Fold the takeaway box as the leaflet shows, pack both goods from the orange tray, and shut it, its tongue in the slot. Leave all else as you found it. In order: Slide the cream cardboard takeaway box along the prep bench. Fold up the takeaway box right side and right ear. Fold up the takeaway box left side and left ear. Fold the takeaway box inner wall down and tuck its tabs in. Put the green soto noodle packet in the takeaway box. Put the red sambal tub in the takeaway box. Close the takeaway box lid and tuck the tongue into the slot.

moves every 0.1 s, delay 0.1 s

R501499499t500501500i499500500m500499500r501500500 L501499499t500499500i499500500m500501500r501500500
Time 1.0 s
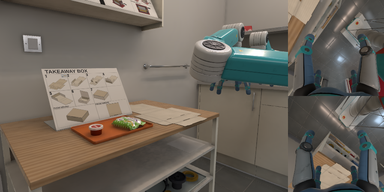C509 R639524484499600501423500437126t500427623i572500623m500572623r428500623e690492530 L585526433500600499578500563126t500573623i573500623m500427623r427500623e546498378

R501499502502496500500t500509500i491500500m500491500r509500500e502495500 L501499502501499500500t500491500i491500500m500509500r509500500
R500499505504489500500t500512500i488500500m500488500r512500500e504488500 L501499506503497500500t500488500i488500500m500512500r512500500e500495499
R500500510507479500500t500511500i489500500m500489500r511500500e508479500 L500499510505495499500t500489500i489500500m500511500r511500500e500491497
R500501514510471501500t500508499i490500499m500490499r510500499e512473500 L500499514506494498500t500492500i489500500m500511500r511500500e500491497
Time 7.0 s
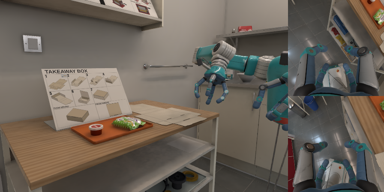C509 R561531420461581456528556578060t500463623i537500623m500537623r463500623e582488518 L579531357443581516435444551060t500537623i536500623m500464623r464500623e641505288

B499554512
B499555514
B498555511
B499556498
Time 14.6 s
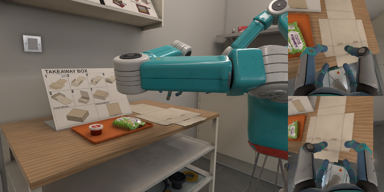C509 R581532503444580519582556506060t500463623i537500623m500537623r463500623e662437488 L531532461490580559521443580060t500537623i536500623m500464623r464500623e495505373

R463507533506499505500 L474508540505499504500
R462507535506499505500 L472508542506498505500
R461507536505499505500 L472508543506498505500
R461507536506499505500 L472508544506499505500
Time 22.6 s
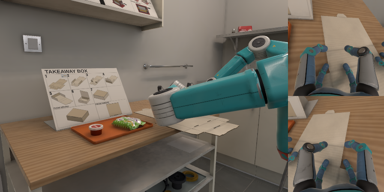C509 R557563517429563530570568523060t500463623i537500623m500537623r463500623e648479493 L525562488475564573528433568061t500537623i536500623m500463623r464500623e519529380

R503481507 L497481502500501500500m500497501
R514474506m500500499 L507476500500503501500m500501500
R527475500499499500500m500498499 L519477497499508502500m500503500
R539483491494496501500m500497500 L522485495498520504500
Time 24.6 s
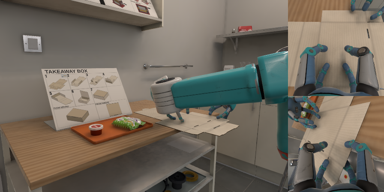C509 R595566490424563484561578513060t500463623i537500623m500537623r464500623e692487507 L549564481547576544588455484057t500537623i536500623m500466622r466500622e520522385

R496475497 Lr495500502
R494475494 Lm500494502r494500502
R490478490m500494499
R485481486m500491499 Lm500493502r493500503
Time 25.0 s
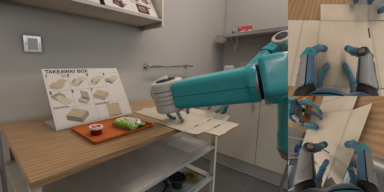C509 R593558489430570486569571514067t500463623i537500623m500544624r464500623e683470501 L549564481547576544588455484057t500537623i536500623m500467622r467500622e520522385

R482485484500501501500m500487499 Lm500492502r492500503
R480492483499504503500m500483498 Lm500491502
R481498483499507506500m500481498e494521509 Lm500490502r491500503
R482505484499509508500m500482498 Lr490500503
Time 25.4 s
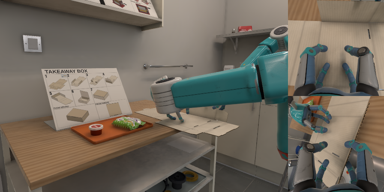C509 R586553483429569488568572512068t500463623i537500623m500545623r464500623e677466499 L549564481547577543588455484056t500537623i536500623m500467622r467500622e520522385

R485511486499510508500m500483498 Lm500489502r489500503
R489510490499507506500m500487498 Lm500488502r488500503
R495504495499504504500m500494499 Lr487500503
R502495502500501501500m500501501 Lm500487502
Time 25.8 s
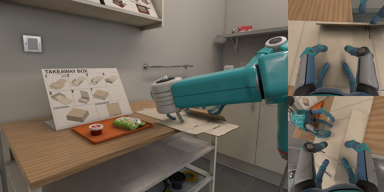C509 R580556478422562496562578503050t500463623i537500623m500527620r464500623e676479504 L549564481547577543588455484057t500537623i536500623m500467622r467500622e520522385

R512487511500500497500m500505503 Lm500486502r486500503
R519482516502498495500m500508503 Lr485500503
R523481517506495495500m500510503 Lm500485502
R524485515514488496500m500509502 Lm500485502r484500502
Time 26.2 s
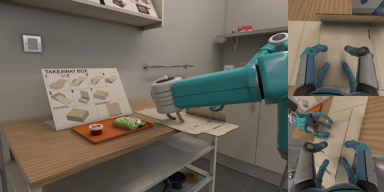C509 R585551481424564497564576505051t500463623i537500623m500528622r464500623e680472502 L549564481547577544588455484057t500537623i536500623m500466623r466500623e520522385

R524490512523480497500m500507501 Lm500484502
R522495508528475497500m500504500 Lr483500502
R520498507529474497500m500501499 Lm500484502
R517507505524484497500 Lm500483502r482500502
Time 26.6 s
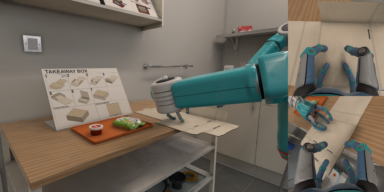C509 R594548486427568498563569537060t500463623i537500623m500536624r464500623e687461497 L549564481547576544588455484058t500537623i536500623m500466623r466500623e520522385

R513520501515501497500
R504521493507516498500e475509503 Lm500483502r481500502
R494512483502527499500e461509500 Lm500482501
R486503481500534499500e444503490 Lr481500501
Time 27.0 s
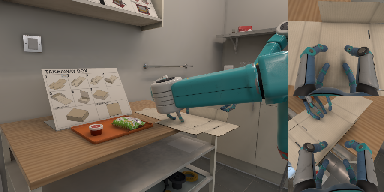C509 R600554487430570512561550561060t500463623i537500623m500536623r464500623e682461496 L549564481547576544588455484058t500537623i536500623m500465623r465500623e520522385

R479497486499537499500 Lr480500501
R475494495500533500500 Lm500482501
R475494504500526501500 Lr480500501
R482495508500516501500 Lm500482501
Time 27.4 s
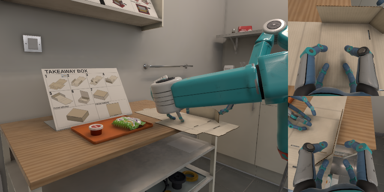C509 R593554482446571544584549524060t500463623i537500623m500536623r462500623e658460489 L549564481547576544588455484059t500537623i536500623m500464623r465500623e520522385

R491497505
Lr479500501
Rr501500501
Lm500482501
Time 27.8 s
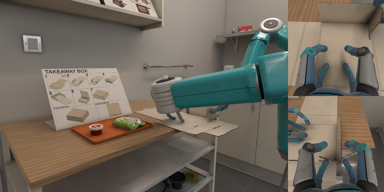C509 R588553484452571552586550512060t500463623i537500623m500536623r463500623e652460486 L549564481547576544588455484060t500537623i536500623m500464623r464500623e520522385

hold
Rr501500500 Lr479500501
R499500502
Rr501500500 Lr478500501
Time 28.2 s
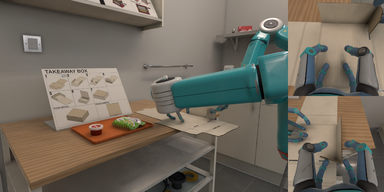C509 R588553484452571552586550512060t500463623i537500623m500536623r463500624e653460486 L549564481547576544588455484060t500537623i536500623m500464623r464500623e520522385

Lm500482501
Rr501500500
hold
R499500501t500505500i495500500m500496500
R498501503t500512500i488500500m500489500
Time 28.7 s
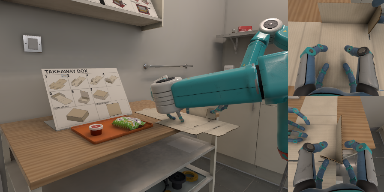C509 R588554485452571552586550512060t500463623i537500623m500536623r464500624e653461486 L549564481547576544588455484060t500537623i536500623m500463623r464500623e520522385

R496502506t500512500i488500500m500489500 Lr477500500
R495503508t500512500i488500500m500489500
R495504508t500501499i497500499m500497499r506500499 Lm500482500
R495504507t500506496i489500494m500488495r517500495
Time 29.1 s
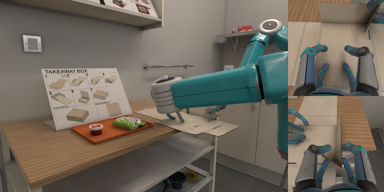C509 R587555487452571552586550512038t500476623i525500623m500527623r464500623e652462487 L549564481547576544588455484060t500537623i536500623m500463623r464500623e520522385

R496502505t500512492i479500488m500478488r528500489
R498500503 L500510498m500483501
Rt500512495i484500492m500481490r520500491
Rt500508497i490500496m500487494r512500495
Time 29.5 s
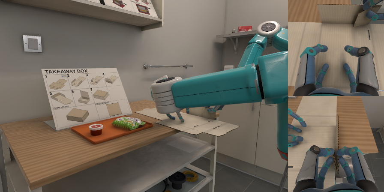C509 R586556489452571552586550512012t500487616i508500614m500512616r485500616e652463487 L549564481547576544588455484061t500537623i536500623m500462623r463500623e520522385

Rt500506499i490500496m500487494r513500495 Lr478500501
Ri489500494m500486492r514500493 Lm500484501
Rt500504498r515500492
Rt500502499i491500495m500488493r512500494
Rt500500501i494500497m500491495r509500496 Lm500485502
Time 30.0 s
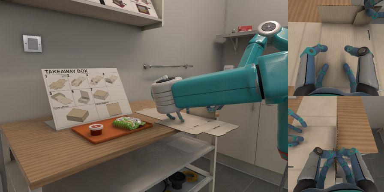C509 R586556489451571552586550512004t500493616i507500616m500511617r486500618e652463487 L549564481547576544588455484061t500537623i536500623m500462623r463500623e520522385

R498499500t500498501i496500498m500493497r507500497
R494498497t500488505i508500504m500505502r496500502
R489496494t500473507i530500508m500526506r476500506
R486493493t500462506i540500508m500535506r464500505
R488491492i537500503m500538502r465500502 Lm500486501
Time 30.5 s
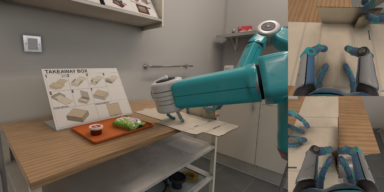C509 R583555487452570552586550512036t500474623i522500622m500524622r474500622e650463486 L549564481547576544588455484061t500537623i536500623m500462623r463500623e520522385

R493484495t500481499m500531498r480500499 Lr479500501
R497478498499502500500i511500499m500522497r492500500
R497477503496508500500m500514497r498500500
R496482508493515500500m500504499
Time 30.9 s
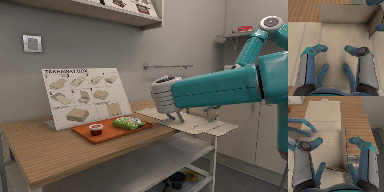C509 R580548485453571552586550509098t500449623i551500623m500560622r448500623e650459483 L549564481547576544588455484061t500537623i536500623m500462623r463500623e520522385

R494490512489524501500m500493501 Lm500487501
R493496514486531501500m500490502
R493500516485534500500m500491502
R492500516485533500500
